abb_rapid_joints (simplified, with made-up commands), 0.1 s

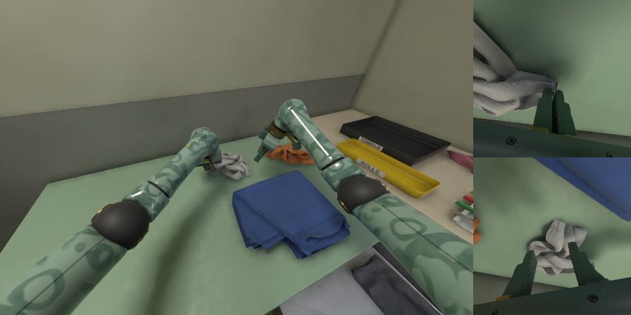R joints 74 17 -32 62 94 -115 0, 681 -173 909, 21 36 -91, -87 49 0, 45. L joints 75 -7 -44 46 47 -97 73, 712 42 843, 44 7 -89, -13 99 1, 3. Torso joints 247. Base. Head -8 38. Camera 191 -12 1294, 78 -11 -62, -14 -99 0
T_ROB_R: MoveAbsJ [74.3,17.5,-31.9,61.6,93.6,-114.8,-0.1], v10, fine, tool0;
T_ROB_R: g_MoveTo 44.8;
T_ROB_L: MoveAbsJ [74.8,-7.0,-44.3,45.6,46.9,-96.6,72.7], v10, fine, tool0;
T_ROB_L: g_MoveTo 3.5;
Set_torso [247.2];
Set_base [0.0,0.0,0.0];
Set_head [-8.0,38.0];

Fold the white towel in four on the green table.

T_ROB_L: MoveAbsJ [74.2,-6.0,-42.3,51.2,48.8,-103.2,75.2], v300, fine, tool0;
T_ROB_L: g_MoveTo 4.1;
Set_base [0.1,0.0,0.0];
